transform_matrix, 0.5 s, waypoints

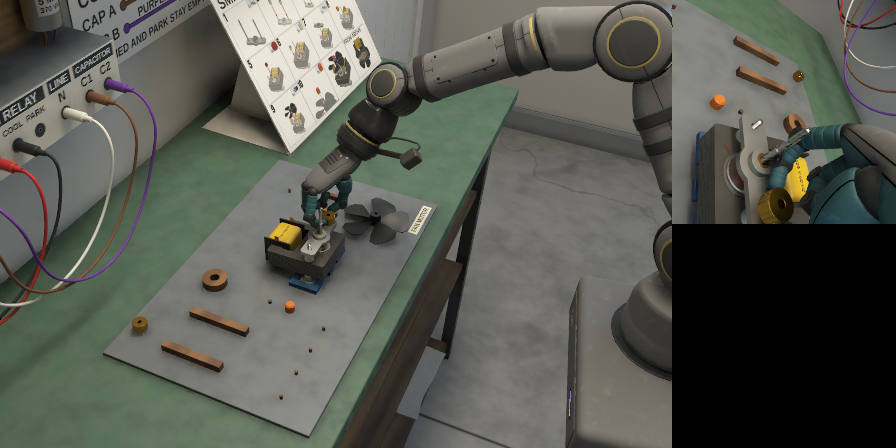R 551 -55 933, 0 0 -100, 77 64 0, 4, tips 4 27 91, 24 49 92, 5 37 59. Base. Camera 339 749 1608, 18 -75 -63, -96 -26 3
matrix: -0.639 0.769 -0.003 0.551 0.769 0.639 0.003 -0.055 0.005 -0.001 -1.000 0.933; gripper: 0.004; thumb: 0.004 0.027 0.091; index: 0.024 0.049 0.092; middle: 0.005 0.037 0.059
base: 0.000 0.000 0.000

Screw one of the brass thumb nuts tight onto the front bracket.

matrix: -0.633 0.774 0.002 0.551 0.774 0.633 0.002 -0.055 0.000 0.003 -1.000 0.933; gripper: 0.000; thumb: 0.012 0.031 0.089; index: 0.019 0.044 0.089; middle: 0.005 0.037 0.060
base: 0.001 0.000 0.000
